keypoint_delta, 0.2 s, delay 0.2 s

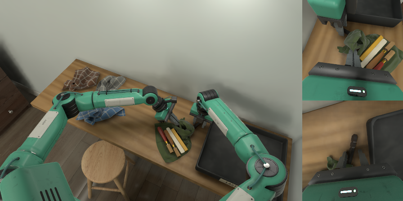R 245 907 530, 1 100 0, 88 -1 -48, 36. L 130 889 526, 64 74 -23, -42 8 -90, 2. Base. Camera 927, 0 80 60, 100 0 0

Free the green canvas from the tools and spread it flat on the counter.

R498500495499500499499500499 L500500500502500505498500497 B500500500
